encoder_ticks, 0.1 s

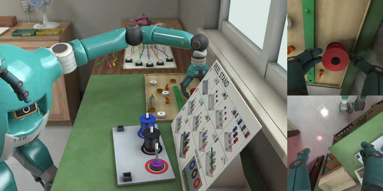R joints 163 85 -83 111 132 -111 -23, 379 -223 280, 0 0 -100, 0 100 0, 126, tips 0 -75 146, 12 74 147, -12 74 147. L joints 113 90 -80 64 -78 89 41, 572 536 34, 1 0 -100, 76 66 1, 62, tips 0 41 140, 12 -38 140, -12 -38 140. Torso joints 291. Base. Camera 1009 -551 628, -49 74 -46, 84 54 -2
3902,3019,1104,3312,3547,787,1792,126,0,-75,146,12,74,147,-12,74,147,3329,3073,1138,2773,1155,3062,2512,62,0,41,140,12,-38,140,-12,-38,140,291,0,0,2048

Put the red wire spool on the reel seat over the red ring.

3902,3019,1104,3312,3547,786,1792,126,0,-75,146,12,74,147,-12,74,147,3328,3073,1138,2775,1155,3061,2513,41,0,30,129,12,-26,131,-12,-26,131,291,0,0,2048
